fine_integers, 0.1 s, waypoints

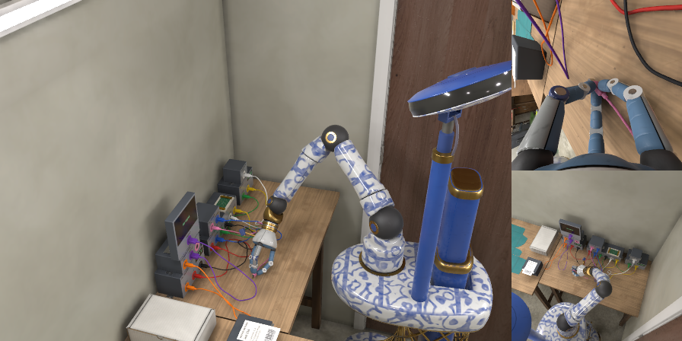R 497 80 858, 19 72 -66, -18 -64 -75, 6, tips 0 -10 146, 10 5 146, -10 5 146. Base. Camera 140 1453 2189, 20 -82 -54, -98 -21 -4
49749,8041,85775,-22794,3009,-1238,599,0,-1027,14616,1040,496,14621,-1013,474,14648,0,0,0

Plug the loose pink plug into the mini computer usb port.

49745,8053,85841,-22800,3012,-1237,0,0,348,13878,-755,-449,13426,886,-463,13456,9,0,-2
